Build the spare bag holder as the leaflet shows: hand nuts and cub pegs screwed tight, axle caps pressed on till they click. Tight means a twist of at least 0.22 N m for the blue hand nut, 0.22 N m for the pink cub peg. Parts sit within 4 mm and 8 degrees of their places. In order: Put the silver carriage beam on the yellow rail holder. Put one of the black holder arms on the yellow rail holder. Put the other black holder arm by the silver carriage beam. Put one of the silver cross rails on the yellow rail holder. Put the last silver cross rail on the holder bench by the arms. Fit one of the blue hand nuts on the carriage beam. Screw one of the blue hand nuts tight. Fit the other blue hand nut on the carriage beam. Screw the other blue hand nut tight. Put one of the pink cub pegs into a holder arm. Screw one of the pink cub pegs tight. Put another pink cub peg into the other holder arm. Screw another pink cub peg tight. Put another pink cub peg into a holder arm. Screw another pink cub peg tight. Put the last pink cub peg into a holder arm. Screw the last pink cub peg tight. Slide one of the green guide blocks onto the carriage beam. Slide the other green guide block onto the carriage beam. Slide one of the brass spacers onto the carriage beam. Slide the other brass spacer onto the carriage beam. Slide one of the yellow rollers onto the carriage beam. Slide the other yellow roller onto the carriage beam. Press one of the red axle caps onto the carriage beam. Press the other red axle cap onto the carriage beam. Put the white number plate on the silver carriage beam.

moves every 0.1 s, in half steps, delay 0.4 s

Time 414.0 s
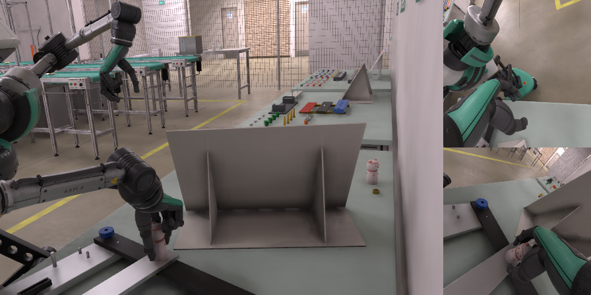C517 R459598425500600500498500600044t515517624i523576625m506577625r490540566l479539560e406538343 L424538534534594505593466514045t515484624i524423625m506424625r490460566l479460559e366507575

R500498500498390502500e559496580
R500500500498412502500
R500498500498444500500
R500498500498474500500
R498498500498490500500
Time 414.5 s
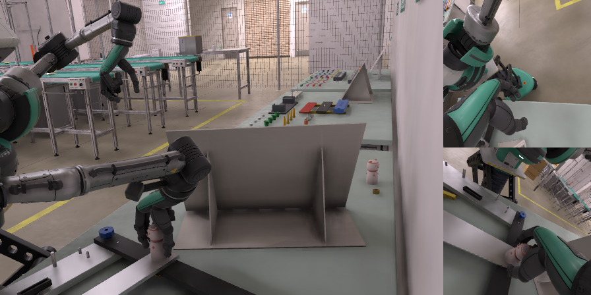C517 R459598425501600501422500563044t515517624i523576625m506577625r490540566l479539560e420539357 L424538534534594505593466514045t515484624i524423625m506424625r490460566l479460559e366506575

hold
hold
R500500500i500499500
Rt500506500i500494500m501494500
Rt500512500i500488500m501488500
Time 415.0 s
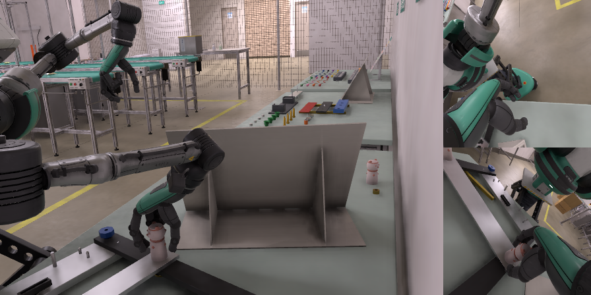C517 R459598425500600500402500522044t515517624i523576625m506577625r490540566l479539560e426539366 L424538534534594505593466514045t515484624i524423625m506424625r490460566l479460559e366507575

Rm500489500
Rt500505499i500497499m500498499l500500499
Rt501517495i499493498m499494497r500501498l500500498
Rt503529489i498487495m499488494r500500497l501500497
R498500500500514500500t504534486i498484494m499485493r500500497
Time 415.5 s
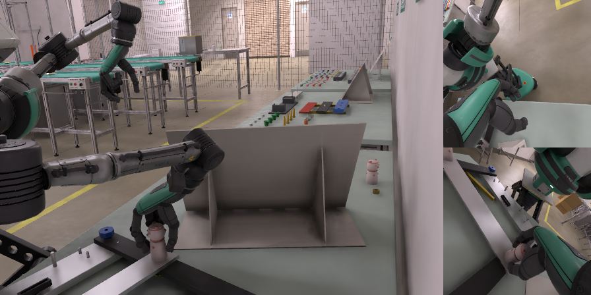C517 R459598425500600500402500522028t515525624i523568626m507568625r490540566l479539560e426539366 L424538534534594505593466514045t515484624i524423625m506424625r490460566l479460559e366507575

R498498500500536500500r500500497l501501497
R498498500500564500500t504533486i498483494m500484494r500500497e473498456
R498498500500590500500t504532487i498484495m500485494r500500497l500500498
R498498500502604500500t504530489i498485496m500486495r500500497l500500498
R498500500502610500500t504527490i498487496m500487495l500500498e431496421
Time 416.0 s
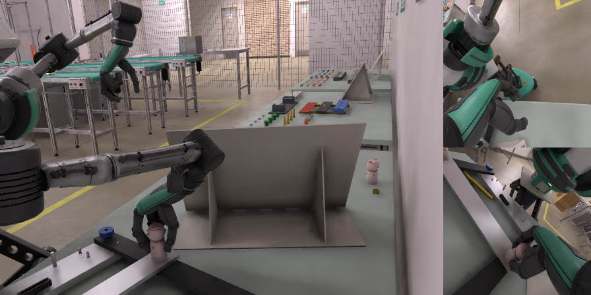C517 R459598425500600500404500528022t515528624i523565625m506566624r490540563l479539557e426539366 L424538534534594505593466514045t515484624i524423625m506424625r490460566l479460559e366507575

R498500500500612498500t504524492i498489496m500489496r500501497l500501498
R498500500500612498500t503521493i498490497m499490497l500501498
R498500500502608498500t503518494i498491497m499491497
R498500500502602500500t503517495i499492498m500492498r499501499l500501499e439488456
R498500502502596500500i499492498
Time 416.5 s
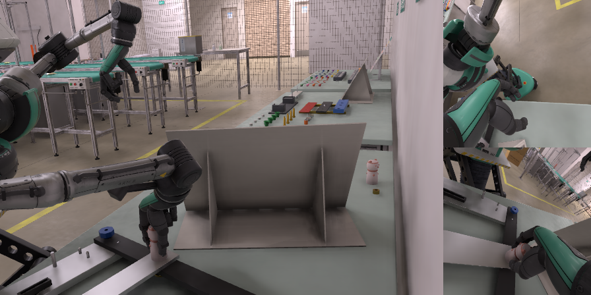C517 R459598425500600500455500590023t514528624i524565625m507566624r490540559l479540553e415539351 L424538534534594505593466514045t515484624i524423625m506424625r490460566l479460559e366507575

R498500502500590498500t504519495i499491498m500491497r500502499
R498500500500586498500i498491497
R498500500500588500500
R498500500500590500500
R498500502498596500500
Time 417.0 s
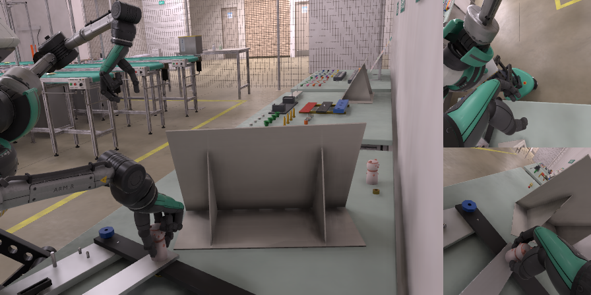C517 R459598425499600500542500591023t513528624i524565625m507567625r490542556l478542551e399537338 L424538534534594505593466514045t515484624i524423625m506424625r490460566l479460559e366506575

R498500502498602500500
R500500502498608498500e574498551
R500500500498610498500
R500498500498600500500
R500498500498568500500
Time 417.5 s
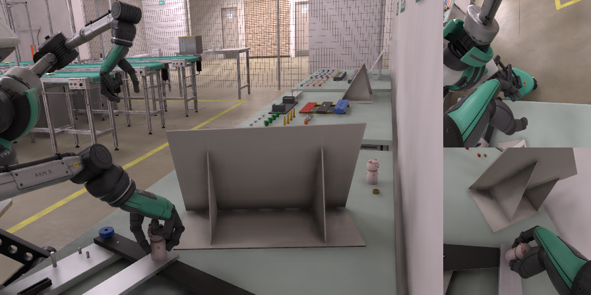C517 R458598425499600501594501533023t514529624i524566625m506567625r490543556l478542551e399537338 L424538534534594505593466514045t515484624i524423625m506424625r490460566l479460559e366506575

R498498500498536500500
Rt505518494i498489497m500490496
hold
Rt504519494
Rt503520493i498487496m499489496
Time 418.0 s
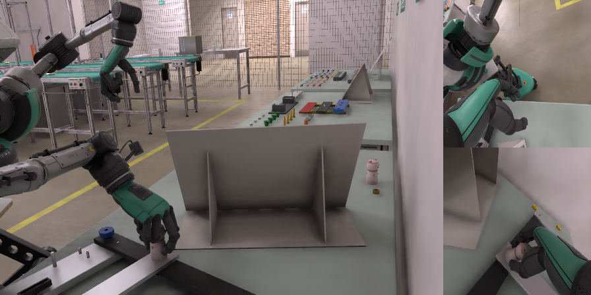C517 R459598426500600501591500458023t514529624i524566625m506567625r490543556l478542551e416538352 L425538534534594505593466514045t515484624i524423625m506424625r490460566l479460559e366506575

Rt501512497i499492498m500493498
R500498500500496500500t500502500i500499500m500499500
Rt500499500i500501500m500501500
R498500500500496500500t500499500i500502500m500502500
R498500500500490500500t500499500i500502500m500502500
R498500500500470500500t500498500i500502500m500502500e479494477
